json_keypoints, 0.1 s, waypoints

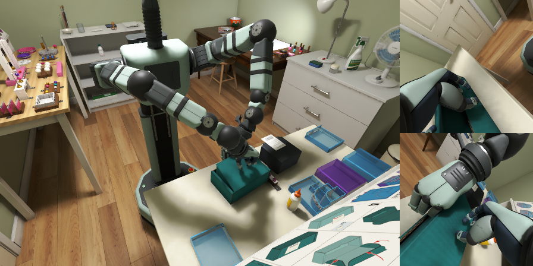R 542 160 97, 4 -1 -100, -10 99 -1, 12, tips 10 22 104, 12 57 105, 5 37 61, -8 34 54. L 458 151 51, 9 2 -100, -11 99 1, 13, tips 13 -21 105, 13 -57 105, 6 -36 62, -8 -34 55. Base. Camera 946 -196 670, -71 31 -63, 41 91 0
{"right": {"points": [537.7, 161.1, 216.6, 544.0, 144.3, 96.9, 540.8, 175.7, 96.4], "thumb": [10.4, 22.3, 104.1], "index": [12.4, 56.6, 104.7], "middle": [5.2, 36.5, 60.7], "ring": [-8.3, 34.0, 53.9]}, "left": {"points": [447.2, 148.1, 170.8, 456.7, 167.1, 51.5, 460.2, 134.4, 51.2], "thumb": [12.8, -21.4, 104.5], "index": [12.8, -57.5, 105.5], "middle": [5.5, -36.2, 62.3], "ring": [-8.3, -34.1, 54.9]}, "base": [0.0, 0.0, 0.000]}

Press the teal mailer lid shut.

{"right": {"points": [536.3, 161.8, 213.3, 541.9, 145.1, 93.6, 538.8, 175.2, 93.1], "thumb": [12.5, 22.7, 104.4], "index": [12.9, 55.7, 104.8], "middle": [5.0, 36.7, 60.5], "ring": [-8.3, 34.0, 53.8]}, "left": {"points": [431.5, 147.4, 174.2, 441.3, 165.8, 54.9, 444.9, 133.6, 54.7], "thumb": [12.5, -22.1, 104.8], "index": [12.8, -57.4, 105.4], "middle": [5.5, -36.3, 62.5], "ring": [-8.5, -33.4, 56.1]}, "base": [-0.4, 0.2, 0.001]}
